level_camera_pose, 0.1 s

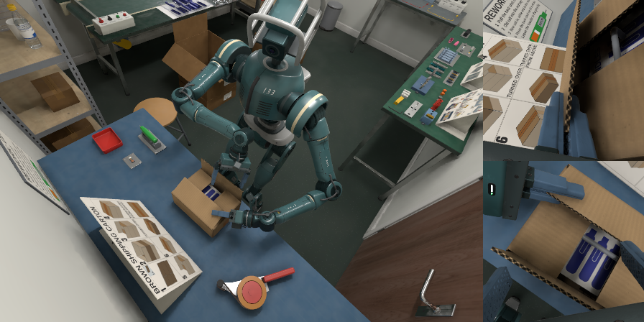R 38 819 450, -21 88 -43, -96 -26 -6, 110. L -3 891 352, -95 22 21, 28 90 33, 3. Base. Camera 1019, 9 82 56, 99 -11 0
R510705362479588457404474494110 L499723338405522521528590533003 B500500500

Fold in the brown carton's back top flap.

R509709362480588456404474493110 L499723338405522521528590533000
